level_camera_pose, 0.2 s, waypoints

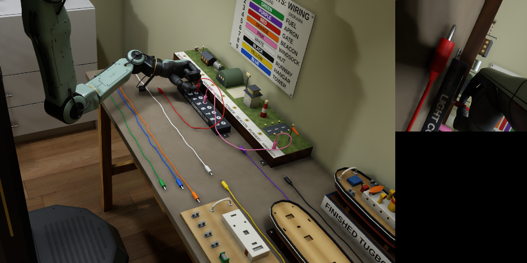R 99 861 1405, 82 27 -51, 53 -1 85, 0, tips 22 43 127, 25 66 130, 8 54 76, -14 51 67. Base. Camera 916, 6 60 79, 99 -10 0
R525715601582527449553499585000t500500500i500500500m500500500r500500500 B500500500

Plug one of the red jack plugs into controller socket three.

R524716602581527449553500585000t504515493i504484490m500499501r500499501
